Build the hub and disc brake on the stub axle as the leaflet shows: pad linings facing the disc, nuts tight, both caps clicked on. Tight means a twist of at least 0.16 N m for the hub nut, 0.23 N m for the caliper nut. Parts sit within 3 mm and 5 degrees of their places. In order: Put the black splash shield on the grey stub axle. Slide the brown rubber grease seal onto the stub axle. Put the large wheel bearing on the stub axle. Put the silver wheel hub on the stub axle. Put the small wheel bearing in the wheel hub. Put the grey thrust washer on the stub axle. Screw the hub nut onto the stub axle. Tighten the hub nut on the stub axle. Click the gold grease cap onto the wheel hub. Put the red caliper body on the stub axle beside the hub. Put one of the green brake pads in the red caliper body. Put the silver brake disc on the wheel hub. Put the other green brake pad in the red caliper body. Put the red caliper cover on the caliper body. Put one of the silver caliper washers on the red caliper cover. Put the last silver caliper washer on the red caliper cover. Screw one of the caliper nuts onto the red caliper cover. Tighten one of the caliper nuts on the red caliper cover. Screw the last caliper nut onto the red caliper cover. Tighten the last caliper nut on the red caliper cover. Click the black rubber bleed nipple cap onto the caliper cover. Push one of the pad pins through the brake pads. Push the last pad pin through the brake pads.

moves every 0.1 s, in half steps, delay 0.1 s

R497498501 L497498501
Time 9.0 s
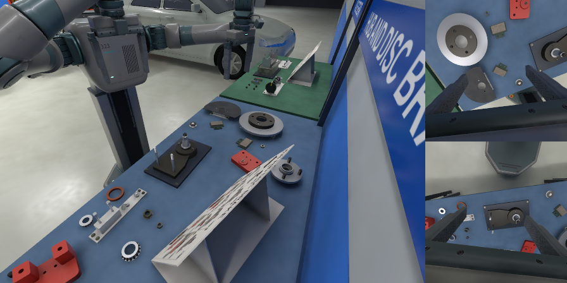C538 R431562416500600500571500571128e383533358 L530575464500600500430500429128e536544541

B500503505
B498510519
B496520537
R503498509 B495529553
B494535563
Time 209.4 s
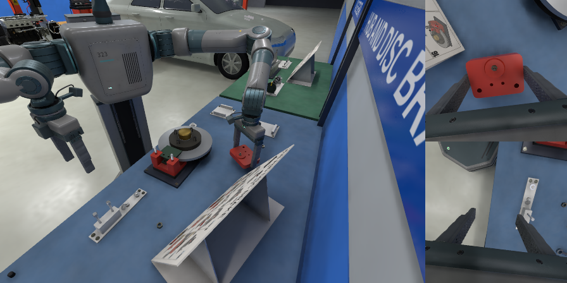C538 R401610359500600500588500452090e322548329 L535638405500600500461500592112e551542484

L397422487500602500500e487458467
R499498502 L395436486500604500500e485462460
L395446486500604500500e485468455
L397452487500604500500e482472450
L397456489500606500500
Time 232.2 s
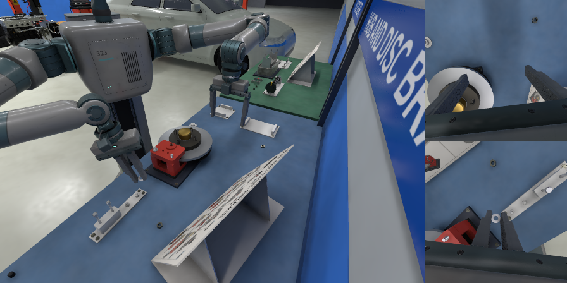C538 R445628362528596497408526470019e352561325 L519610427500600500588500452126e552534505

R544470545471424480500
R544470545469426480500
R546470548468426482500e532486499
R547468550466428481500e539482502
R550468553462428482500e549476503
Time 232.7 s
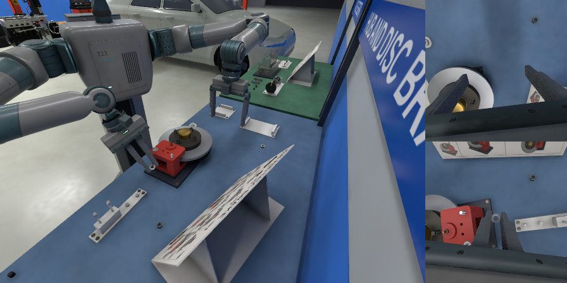C538 R454622371542590495439525425019e358558324 L519610427500600500588500452126e552534505

R552468556460430481500
R553472558459434483500
R553476558463442484500
R540494546472456489500
R526508529483472493500
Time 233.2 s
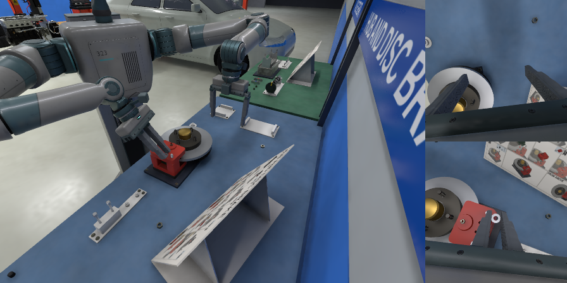C538 R465617381554584494481505402019e370555326 L519610427500600500588500452126e552534505

R510512514
R502510507
hold
hold
R497498501498500499500
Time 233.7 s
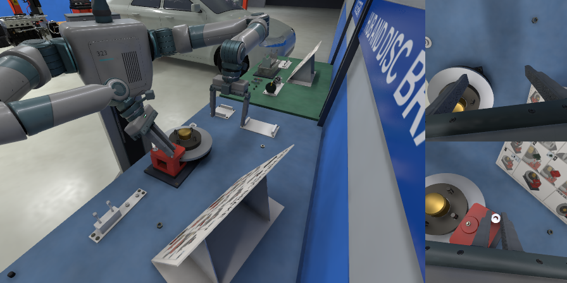C538 R468619384557582495490501401019e372557326 L519610427500600500588500452126e552534505

hold
hold
hold
R498500499
R498502499
R498506499
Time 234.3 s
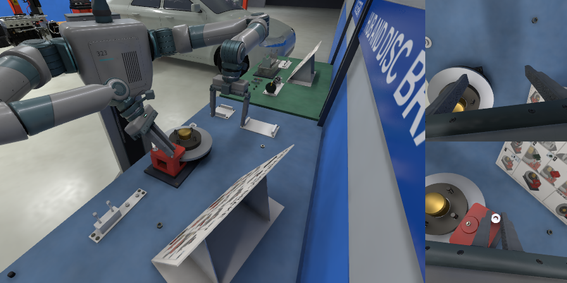C538 R468619384557582494490500401019e372557326 L519610427500600500588500452126e552534505

R497508501
R497510501
R497510501e500504500
R497512501
R497510501
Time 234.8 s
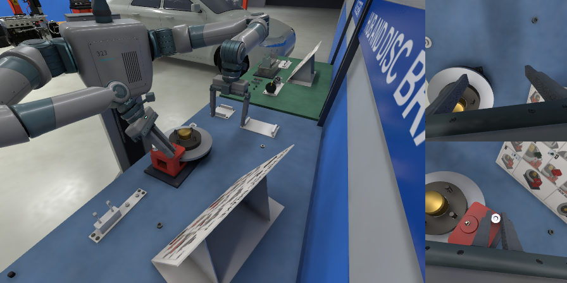C538 R468621384557582494490500401019e372559326 L519610427500600500588500452126e552534505

R497510501
R497510501
hold
hold
hold
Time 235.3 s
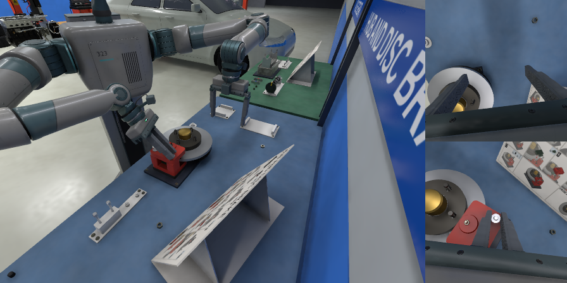C538 R468623384557582494490500401019e372560326 L519610427500600500588500452126e552534505

R498502499500500500514
R498502499500500500512
hold
hold
R498498499502502501500
R497482497505506504500
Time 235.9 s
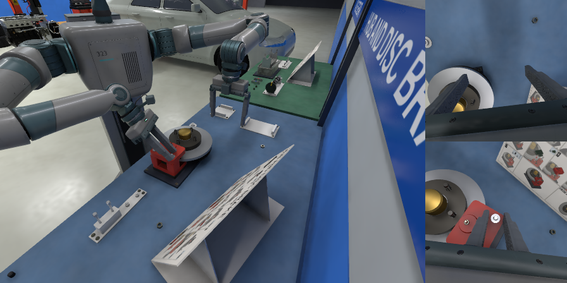C538 R468623384557582494490500401031e372560326 L519610427500600500588500452126e552534505

R497466489508512507500
R495454463515524513500
R493458435521534519500e476448495 Le501500498
R490478411528544525500e470458495 Le501500498
R489502400531550529500e472476495 Le501500498
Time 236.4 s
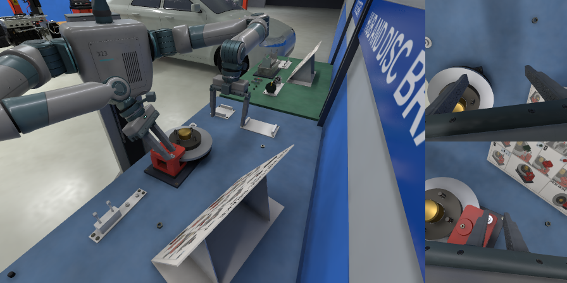C538 R467617376548587494473509404031e369553325 L519610427500600500588500452126e552534505

R487524400530556530500e482492497
R489536402526558529500e498506499
R488542406522560530500e510510501
R487546408520560531500e520512502
R487548408517562533500
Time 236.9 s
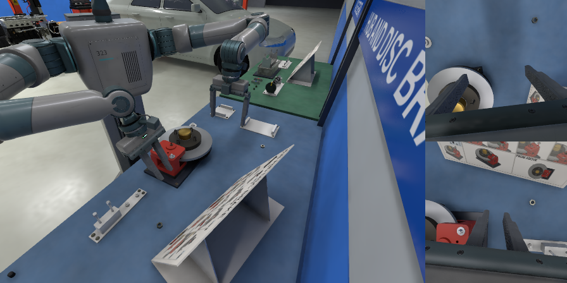C538 R465623357528596497437516424031e368553325 L519610427500600500588500452126e552534505

R487550408515562532500
R489554407511560531500
R489556408510558528500
R488556417507548525500
R491552430502540520500
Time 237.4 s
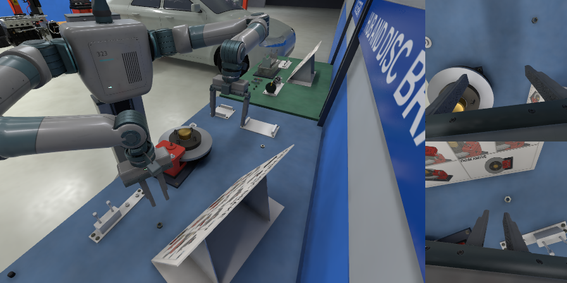C538 R463634339507600500410506457031e374556327 L519610427500600500588500452126e552534505

R492546451500526515500
R496538474500516508500
R497522489
R497512495
hold
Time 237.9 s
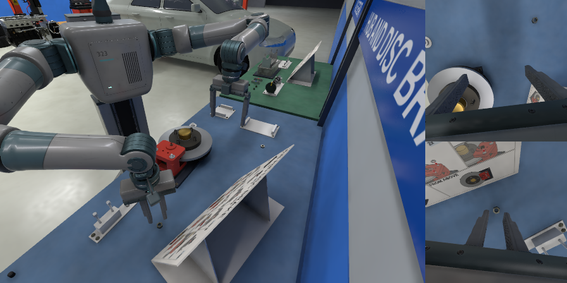C538 R462641332500600501405500468031e378560327 L519610427500600500588500452126e552534505

hold
R497498501
R497498501
R497500501
R497514501
R497530501
R497544501
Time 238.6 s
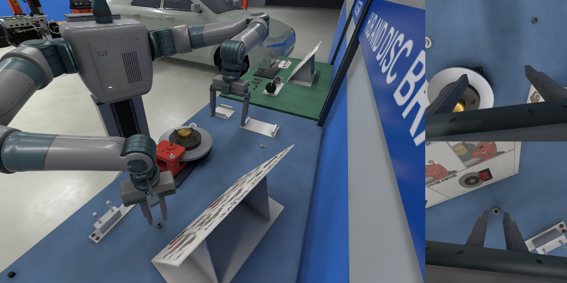C538 R462643332500600500405500468031e378561328 L519610427500600500588500452126e552534505

R497546501
R499540502
R499530504
R499518502
hold
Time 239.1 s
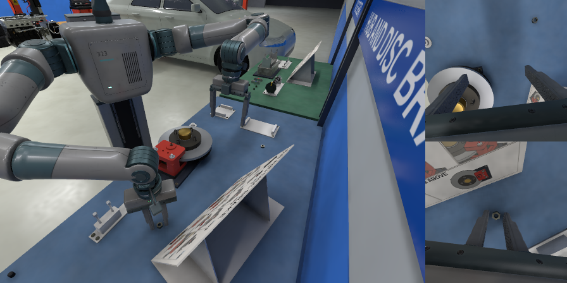C538 R462651332500600500405500468031e379565328 L519610427500600500588500452126e552534505

hold
hold
R497498501500498500469
hold
hold
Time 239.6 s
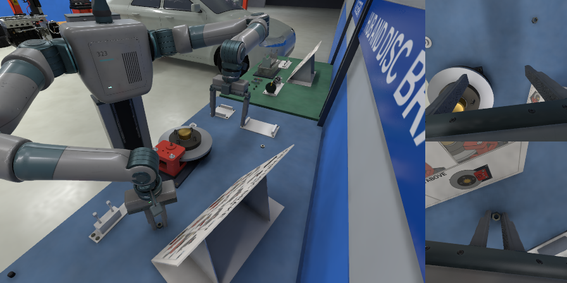C538 R462651332500600500405500467016e379565328 L519610427500600500588500452126e552534505

hold
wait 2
R496478505498484499500
R496458513498466499500
R492442525500440500500
R490438539500422500500e495462496
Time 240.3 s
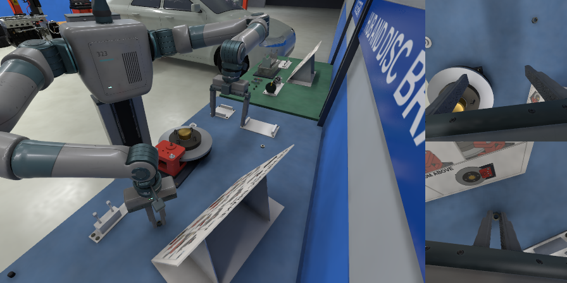C538 R462647334500600499411500454016e378563328 L519610427500600500588500452126e552534505

R487444548502408501500e497466497
R486450552500402500500e501468498
R485458554502400501500e503472499
R485462554502398501500
R486464552502398501500
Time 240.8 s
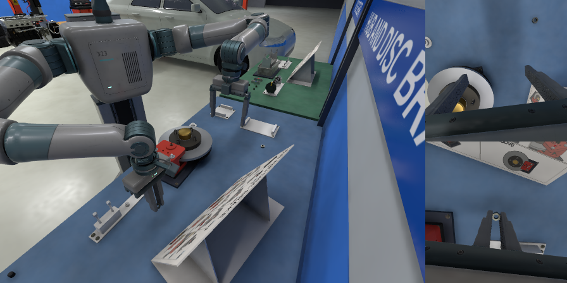C538 R460637343500600500457500410016e377556327 L519610427500600500588500452126e552534505

R484468552500398500500
R486470550500400500500
R486472550500400500500
R487474548502400501500
R487474548502398501500
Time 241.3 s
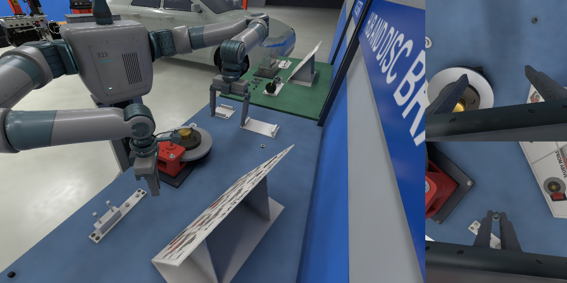C538 R458632353501600500524500403016e377553327 L519610427500600500588500452126e552534505

R487476548502398501500e511482504
R486476550500398500500e513480504
R486476550500398500500
R486476550500398500500
R486476550500398500500
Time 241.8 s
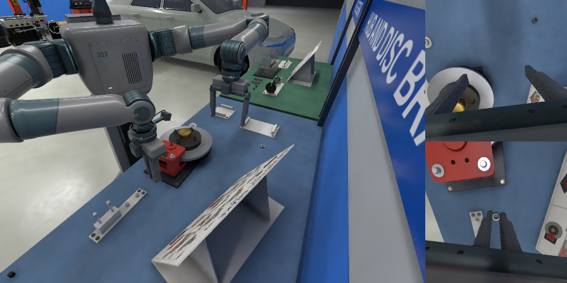C538 R455627363500600500581500441016e379549327 L519610427500600500588500452126e552534505

R486476550500400500500
R486476550500400500500
R486476550500400500500
R486476552499398502500
R485476554499398502500e523484507
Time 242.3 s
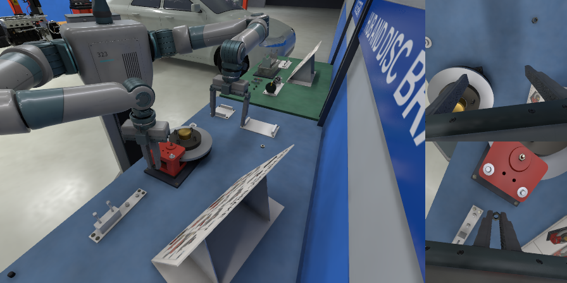C538 R453623372500600500600500505016e381548328 L519610427500600500588500452126e552534505

R485476556501398503500e523482507
R484476558502400501500
R483476562502400501500
R482476564500400500500
R482478570500402500500
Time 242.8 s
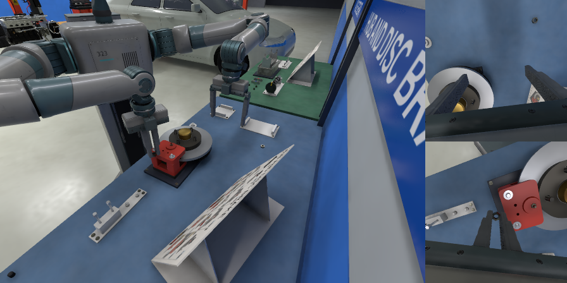C538 R451618384500600500574500567016e386544330 L519610427500600500588500452126e552534505

R482482570500410500500
R485496554500430500500
R489510536502454501500
R493514517
hold
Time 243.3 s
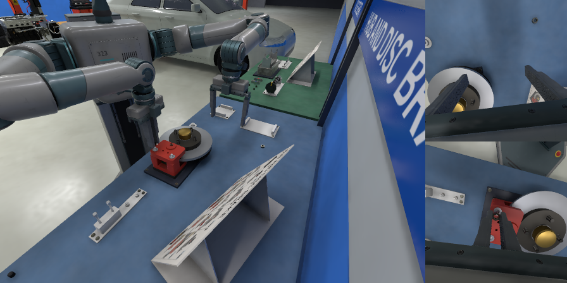C538 R449618394500600500537500593016e391545332 L520610427500600500588500452126e552534505

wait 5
R496500499
hold
hold
hold
R497500501
R497504501e500496500
